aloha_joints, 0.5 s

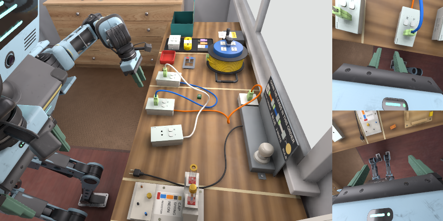R joints 165 41 -82 106 -50 111 -105, 390 -187 315, 0 0 -100, 0 -100 0, 110. L joints 140 81 -86 135 -88 92 -128, 415 344 109, 27 -1 -96, -4 -100 -1, 34. Torso joints 265. Base. Camera 634 -314 634, -12 68 -72, 99 13 -5
[2.448, 1.417, -1.507, 2.359, -1.538, 1.599, -2.242, 0.31, 2.873, 0.724, -1.435, 1.857, -0.875, 1.943, -1.836, 1.00, 0.265, 0.000, 0.000, 0.000]

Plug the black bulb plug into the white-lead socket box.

[2.476, 0.908, -1.568, 2.149, -1.290, 1.682, -1.951, 0.31, 2.880, 0.724, -1.436, 1.853, -0.871, 1.946, -1.838, 1.00, 0.263, 0.000, 0.000, 0.000]
